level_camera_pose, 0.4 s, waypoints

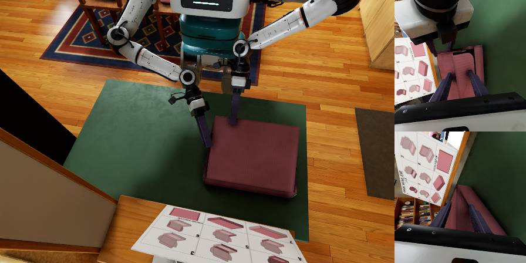R 1 789 385, 26 50 -82, -16 86 48, 55. L 102 756 473, -11 77 -63, 13 64 76, 52. Base. Camera 903, -4 87 49, 100 5 0
R500697346526550418484586548055 L526689368489577437513564576052 B500500500

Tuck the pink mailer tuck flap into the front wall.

R501700347526552419484585549057 L526691366489576436513565575052
